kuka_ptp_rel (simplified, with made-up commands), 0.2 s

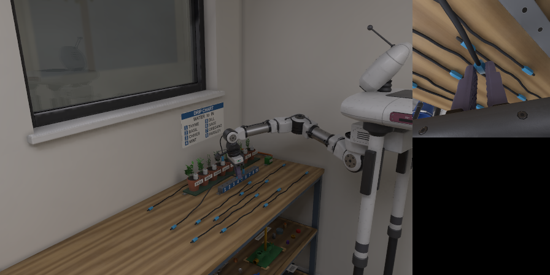R joints 13 105 -100 81 105 -94 -1, 750 228 961, -7 -18 -98, 92 -38 1, 13. Torso joints 650. Base. Camera -434 1386 1660, 75 -60 -28, -63 -77 -3

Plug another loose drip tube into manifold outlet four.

PTP_REL {A1 7.91, A2 0.90, A3 2.47, A4 8.53, A5 -0.14, A6 8.34, A7 9.31}
GRIP(0.0)
SET_torso({t1 1.2})
